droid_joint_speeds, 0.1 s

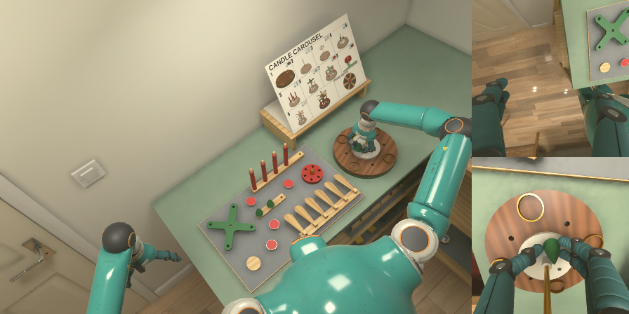R joints 105 81 -115 90 108 -60 1, 492 -419 68, 6 0 -100, 93 37 6, 23, tips 0 -20 146, 12 20 147, -12 20 148. L joints 115 117 -76 121 -61 108 -58, 270 418 314, 1 1 -100, 0 -100 -1, 126, tips 0 75 145, 12 -74 147, -12 -74 147. Torso joints 477. Base. Camera -161 193 1286, 56 -11 -82, -38 -92 -14

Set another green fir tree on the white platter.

[0.05, 0.01, -0.04, 0.00, 0.02, -0.01, -0.02, 0.76, 0.000, 0.000, 0.000, 0.000, -0.007, -0.010, 0.000, -0.010, -0.009, 0.00, 0.00, 0.00, 0.00, 0.00, 0.00, 0.00, 0.00, 0.000, 0.000, 0.000, 0.000, 0.000, 0.000, 0.000, 0.000, 0.000, 0.000, 0.000, 0.000, 0.00]
